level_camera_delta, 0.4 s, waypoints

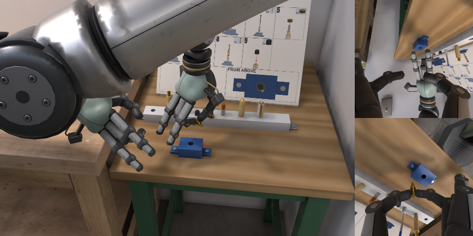R 26 512 646, 0 100 0, -84 0 -55, 6, tips 0 -14 129, 23 89 140, 0 10 131, -23 89 140. L -90 451 566, 80 57 20, -19 -8 98, 36, tips 0 28 129, 23 -103 129, 0 -26 130, -23 -103 129. Base. Camera 1405, -2 61 79, 100 4 0

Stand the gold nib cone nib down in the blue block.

R551496481500553500494t500504498i500500500m500494497r500500500 L500500500t500499500i500500501m500500500r500500501 B500500500
